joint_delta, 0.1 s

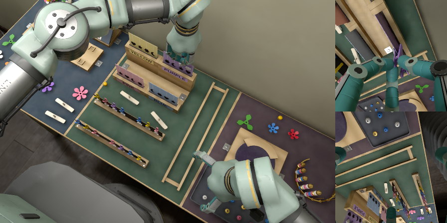R joints 79 59 -75 136 -125 106 94, 365 -219 199, 6 17 -98, -62 78 9, 135, tips 0 -76 146, 65 37 147, -65 38 146. L joints 97 0 -111 44 -100 97 12, 638 31 189, 0 1 -100, 100 1 0, 3, tips 0 19 144, 6 -1 145, -4 0 145. Torso joints 409. Base. Camera 224 -139 897, 32 16 -93, 51 -86 3

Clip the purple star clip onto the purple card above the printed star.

R500500500500500500500501t500500500i500500500m500500500 L496500500500499495503521t500477487i470514473m531516471 B500500500
